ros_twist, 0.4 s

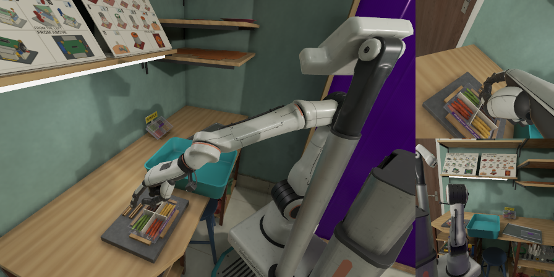R 300 419 101, 4 6 -100, 70 71 7, 0, tips 46 111 134, 41 155 173, 8 57 91, -14 54 83, -31 53 77. Base. Camera -177 585 652, 69 -52 -49, -58 -81 4

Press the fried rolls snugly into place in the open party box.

twist: {linear: {x: -0.041, y: -0.005, z: -0.010}, angular: {x: -0.01, y: 0.02, z: -0.87}}
gripper: {position: 0.000}
thumb: {thumb_x: 0.000, thumb_y: 0.000, thumb_z: 0.000}
index: {index_x: 0.000, index_y: 0.000, index_z: 0.000}
middle: {middle_x: 0.000, middle_y: 0.000, middle_z: 0.000}
ring: {ring_x: 0.000, ring_y: 0.000, ring_z: 0.000}
little: {little_x: 0.000, little_y: 0.000, little_z: 0.000}
cmd_vel: {linear: {x: 0.000, y: 0.000}, angular: {z: 0.000}}
